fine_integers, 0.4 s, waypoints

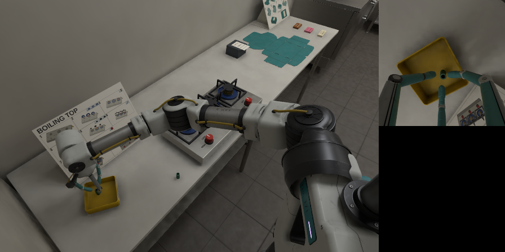R 702 -181 56, 0 0 -100, 85 -52 0, 29, tips 0 -21 200, 18 10 200, -18 10 200. Base. Camera 248 214 946, 11 -67 -73, -98 -18 1
70217,-18136,5615,27405,15350,-19,2939,0,-2141,19983,1792,1049,19958,-1838,1040,19973,0,0,0

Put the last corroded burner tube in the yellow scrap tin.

55130,-24808,9216,27424,15357,-53,2986,0,-2192,20003,1825,1049,19954,-1847,1021,19995,3,9,1
